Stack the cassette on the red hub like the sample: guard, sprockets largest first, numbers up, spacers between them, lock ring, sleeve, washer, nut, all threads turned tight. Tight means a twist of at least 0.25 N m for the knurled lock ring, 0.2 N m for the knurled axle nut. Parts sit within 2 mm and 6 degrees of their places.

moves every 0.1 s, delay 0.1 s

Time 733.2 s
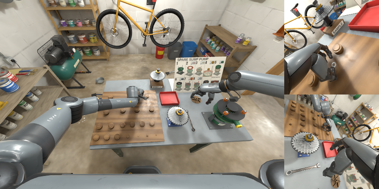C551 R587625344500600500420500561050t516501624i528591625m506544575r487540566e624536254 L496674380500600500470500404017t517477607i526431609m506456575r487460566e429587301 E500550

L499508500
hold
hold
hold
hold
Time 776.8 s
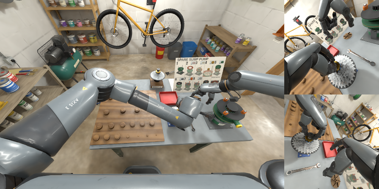C550 R588625344500600500420500561050t516501624i528591625m506544575r487540566e624536255 L559634328500600499455499411017t516469624i525437625m506435625r487459558e458558312 E500550

L499500501500550500500
L500500501499545500500e491475503
L500500501500533500500
L500499501500525500500
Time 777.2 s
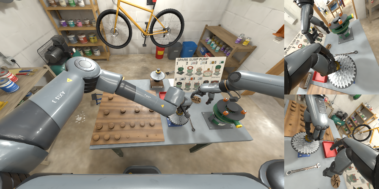C551 R588625344500600500420500561050t516501624i528591625m506544575r487540566e624536255 L558635328499600500408499460017t517470624i525437624m506436624r486458556e454549313 E500550

L501499501499522500500
L501499502499521500500e519473495
L501499502500521500500e509495498
L501499501501520500500e494520502
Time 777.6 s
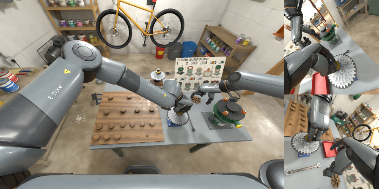C550 R588625344500600500420500561050t516501624i528591625m506544575r487540566e624536255 L558634328500600500400500492017t517470624i525437624m506436624r486458556e459541312 E500550

Re500502500 L501499501500520500500e489537503
L501500501499521501500e492542500
L501500501499520500500e500536498
L501500500500512500500
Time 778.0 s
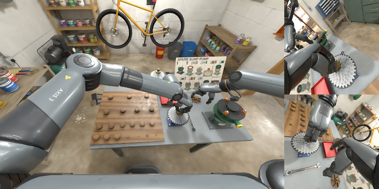C551 R588624344500600500420500561050t516501624i528591625m506544575r487540566e624536254 L558634328500600500403500523017t517470624i525437624m506436624r486458556e456556312 E500550

L501500500500504500500
hold
hold
L501500501t501484495i499508498m500506498
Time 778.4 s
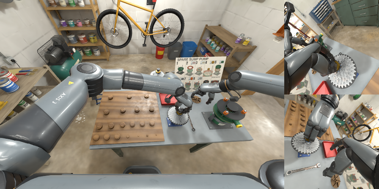C550 R588624344500600500420500561050t516501624i528591625m506544575r487540566e624536254 L558634328500600500404500530017t517470624i525437624m506436624r486458556e455557312 E500550

Lt500494498i500503499m500502499
L501500501500499500500t500501500i500499500m500499500
Lt500501500i500499500m500499500
L500500501500497500500t500501500i500498500m500498500
L500500501499494500500t500502500i500498500m500498500
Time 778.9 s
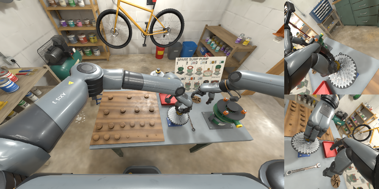C550 R588624344500600500420500561050t516501624i528591625m506544575r487540566e624536254 L558634329500600500404500528021t518472624i525435625m506434624r486458556e455557313 E500550

L501500501500488500500t500506500i500495500m500495500r500501502
L501499500501481500500t499505500m500496500r500501505e500474502
L500499499500477500500t499503500m500498500r500502507
L500499499500477500500r500501506e508468499
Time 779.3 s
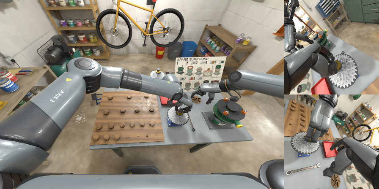C551 R588624344500600500420500561050t516501624i528591625m506544575r487540566e624536254 L558634329499600501400499506030t517477624i526431625m506430624r487459560e455548313 E500550

L500500499500476500500r500501505
L500501498499473499500
L500501499500469499500t500499500r500500502
L500500501501466499500e491530500
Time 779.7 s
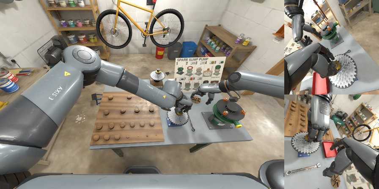C550 R587625344500600500420500561050t516501624i528591625m506544575r487540566e623536255 L558635328499600499405499468031t517477624i526430625m506430624r487460566e453550313 E500550

R499499500 L501499501500459499500
L502499500500451499500e515524495
L502499500501447499500
L502500500501446500500e536518489
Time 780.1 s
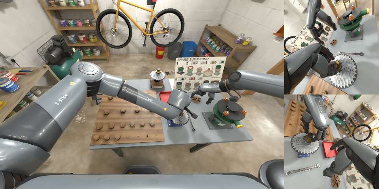C551 R588625344500600500420500561050t516501624i528591625m506544575r487540566e624536255 L559635328500600499444499417030t517476624i526430625m506430624r487460566e458561311 E500550

L501501500500446500500
L500500500500448501500e546506483
L499500498500466501500e533495488
hold
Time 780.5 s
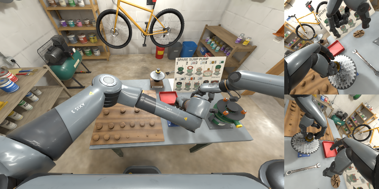C551 R587625344500600500420500561050t516501624i528591625m506544575r487540566e624536254 L559634329501600499517499402030t517476624i526430625m506430624r487460566e474563305 E500550

L499500499500498501500
hold
Lt500497500i500503500m500502501
Lt500494500i499505500m500504501
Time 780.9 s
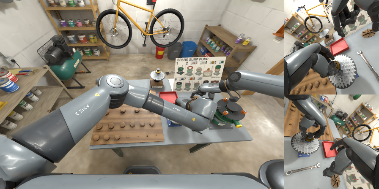C551 R588625344500600500420500561050t516501624i528591625m506544575r487540566e624536254 L559634328500600500522500403030t517476624i526430625m506430624r487460566e475563305 E500550

Lt500494500i499505500m500505500
Lt500494500i499506500m500506500
Lt500500499i499506500m500506500
Lt501496499i500502499m500502499
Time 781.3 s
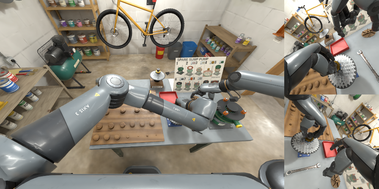C551 R587625344500600500420500561050t516501624i528591625m506544575r487540566e624536254 L559634329500600500522500402020t516471624i525436625m506435625r487460566e475563305 E500550

Lt501488496i500505498m500505497r500500499
Lt502479494i499507497m500507496r500500497
Lt502482495m500507497
Lt502485496r500500497
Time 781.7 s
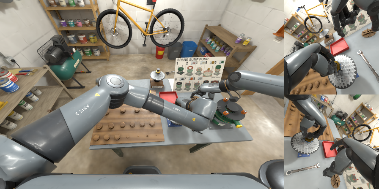C551 R587625344500600500420500561050t516501624i528591625m506544575r487540566e624536254 L559635328500600500522500402017t517470623i525437625m506436625r487460564e475563305 E500550

Lr500500497
Lt501485496
L500499500500501500500r500500497
L500499500500509500500
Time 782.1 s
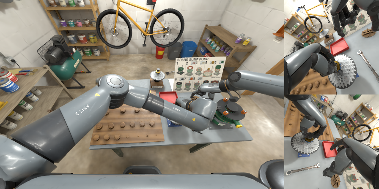C551 R587625344500600500420500561050t516501624i528591625m506544575r487540566e624536254 L559635328500600500522499402017t517470623i525437624m506436625r487460561e475563305 E500550

L499499500500519500500r500499497
L499499500500529500500t502484495
L499499500500534500500t502483495m500508497r500499498e474486512
L499499500500524500500t502481494i499509498r500499499
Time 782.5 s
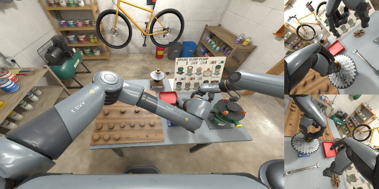C551 R587625344500600500420500561050t516501624i528591625m506544575r487540566e624536254 L559634328500600500489500401017t516470624i525437624m506436625r487459558e466559309 E500550

L500499501500510500500t502479493i499510497m500510496r500499499
L500499501r500499499
Lm500509496r500499499
hold
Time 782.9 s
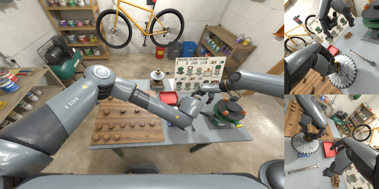C550 R587625344500600500420500561050t516501624i528591625m506544575r487540566e624536254 L558634328500600500474500404017t517470624i525437625m506436624r486458557e464558310 E500550

L500499501500508500500
L500499501500519500500
L499499501500532500500e478490506
L499500501500540500500
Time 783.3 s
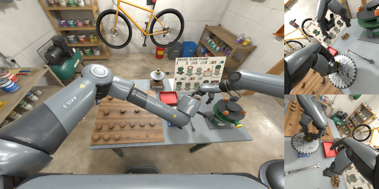C550 R587625344500600500420500561050t516501624i528591625m506544575r487540566e624536255 L559634328500600500455499411017t517470624i525437624m506436624r486457556e459556312 E500550

L499499501500528500500e485488504
L500499501500511499500
hold
L500499501500501500500
